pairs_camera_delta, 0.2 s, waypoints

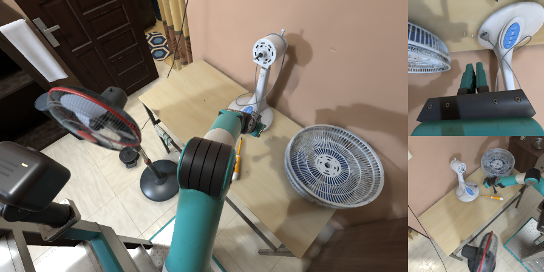R 209 -40 785, 51 3 86, -72 -54 44, 6. Camera 1589, -6 -51 -86

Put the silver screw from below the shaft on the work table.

position x=+7 y=+49 z=+15 rotation rx=-6.8 ry=-5.9 rz=+5.2 grip=+1
